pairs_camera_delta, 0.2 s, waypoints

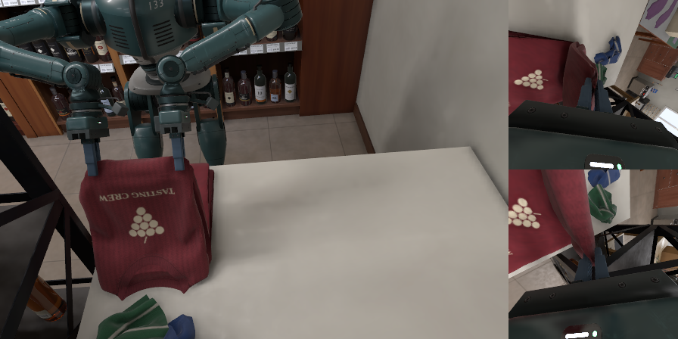R -365 2 862, 7 99 13, 0 13 -99, 8. L -168 -11 856, 7 99 13, -1 13 -99, 8. Base. Camera 1678, -6 -68 -73

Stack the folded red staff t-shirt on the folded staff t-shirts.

R: position x=+0 y=-4 z=+22 rotation rx=+1.6 ry=+0.0 rz=-0.1 grip=-2 | L: position x=+0 y=-4 z=+23 rotation rx=+1.5 ry=-0.3 rz=-0.5 grip=-2 | base forward=+0 left=+0 turn_left=+0.0
